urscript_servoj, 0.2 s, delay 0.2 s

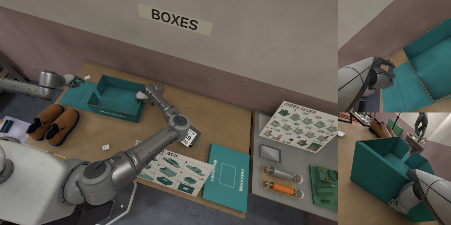R joints 58 48 -72 85 105 -51 -58, 625 -181 51, 0 0 -100, -3 100 0, 5, tips 16 36 134, 25 56 136, 7 57 134, -11 56 132. L joints 56 66 -78 134 35 -81 97, 539 212 188, -9 1 -100, -98 -16 8, 0, tips 27 -86 102, 31 -119 131, 5 -44 70, -11 -41 63. Torso joints 785. Base. Camera 95 -428 1062, 46 3 -89, 24 -97 9
servoj([1.0045, 0.8321, -1.2625, 1.4810, 1.8398, -0.8857, -1.0097]) # right
rq_move(243) # right
set_thumb([0.016, 0.036, 0.134]) # right
set_index([0.025, 0.056, 0.136]) # right
set_middle([0.007, 0.057, 0.134]) # right
set_ring([-0.011, 0.056, 0.132]) # right
servoj([0.9827, 1.1478, -1.3546, 2.3303, 0.6154, -1.4065, 1.6848]) # left
rq_move(255) # left
set_thumb([0.027, -0.086, 0.102]) # left
set_index([0.031, -0.119, 0.131]) # left
set_middle([0.005, -0.044, 0.070]) # left
set_ring([-0.011, -0.041, 0.063]) # left
set_torso([0.785])
set_base([0.000, 0.000, 0.0000])

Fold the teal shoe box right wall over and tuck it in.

servoj([0.9901, 0.8478, -1.2412, 1.4615, 1.8640, -0.9068, -1.0548]) # right
rq_move(255) # right
set_thumb([0.016, 0.054, 0.128]) # right
set_index([0.023, 0.047, 0.132]) # right
set_middle([0.006, 0.054, 0.133]) # right
set_ring([-0.011, 0.053, 0.130]) # right
servoj([0.9830, 1.1461, -1.3550, 2.3271, 0.6161, -1.4060, 1.6837]) # left
set_thumb([0.027, -0.085, 0.103]) # left
set_middle([0.006, -0.044, 0.069]) # left
set_base([-0.002, 0.015, 0.0010])
